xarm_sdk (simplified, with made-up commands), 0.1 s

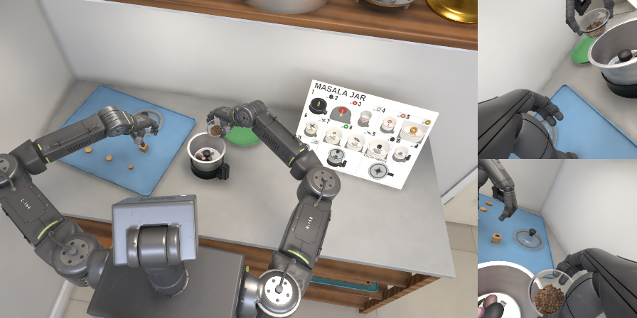R 619 36 154, -8 24 -97, 68 72 12, 51, tips 12 7 104, 20 72 105, 5 69 105, -8 35 47, -18 35 43. L 544 254 140, 0 0 -100, -94 33 1, 44, tips 13 -11 105, 20 -68 105, 5 -68 105, -8 -34 55, -18 -33 50. Base. Camera -95 -127 1082, 55 6 -83, 18 -98 5
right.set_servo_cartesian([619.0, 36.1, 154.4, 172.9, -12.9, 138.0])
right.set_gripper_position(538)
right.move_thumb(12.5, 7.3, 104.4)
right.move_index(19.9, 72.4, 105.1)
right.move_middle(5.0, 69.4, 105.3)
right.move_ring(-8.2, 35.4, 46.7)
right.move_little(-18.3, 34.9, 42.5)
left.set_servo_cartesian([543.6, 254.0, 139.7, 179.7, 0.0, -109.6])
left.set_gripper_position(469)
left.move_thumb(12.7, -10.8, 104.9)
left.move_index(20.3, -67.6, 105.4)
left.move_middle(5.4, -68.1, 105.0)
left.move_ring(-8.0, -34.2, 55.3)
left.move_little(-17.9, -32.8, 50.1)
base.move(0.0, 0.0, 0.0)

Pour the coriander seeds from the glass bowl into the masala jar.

right.set_servo_cartesian([613.4, 38.1, 156.4, 164.9, 7.0, 139.2])
right.set_gripper_position(384)
right.move_thumb(13.5, 21.5, 103.3)
right.move_index(19.2, 64.6, 105.1)
right.move_middle(5.0, 61.5, 104.1)
right.move_ring(-8.3, 35.6, 46.5)
right.move_little(-18.1, 34.9, 42.5)
left.set_servo_cartesian([543.7, 254.4, 139.5, 179.7, 0.2, -109.5])
left.set_gripper_position(471)
left.move_thumb(12.6, -10.8, 104.9)
left.move_index(20.2, -67.4, 105.3)
left.move_ring(-8.0, -34.1, 54.6)
left.move_little(-17.3, -32.7, 49.6)
base.move(0.0, 0.1, 0.0)
